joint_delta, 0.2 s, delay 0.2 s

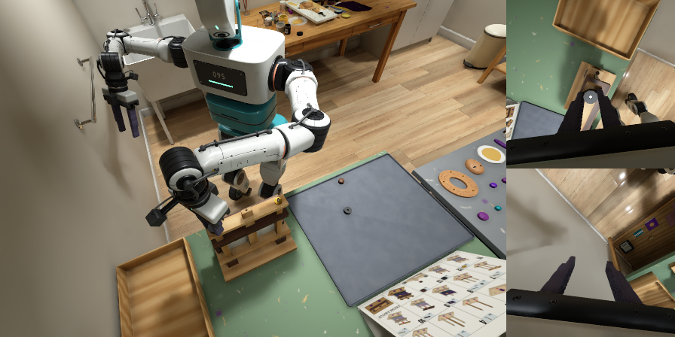R joints 94 86 -76 137 87 -89 51, 375 -330 265, 35 0 -94, 0 100 0, 66. L joints 104 29 -86 62 96 -105 -153, 573 227 324, 0 0 -100, -12 -99 0, 29. Torso joints 392. Base. Camera 715 474 906, -49 -33 -81, -47 88 -8

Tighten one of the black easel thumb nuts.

R500499500500500499500500 L494501511503492497359515 B500500500
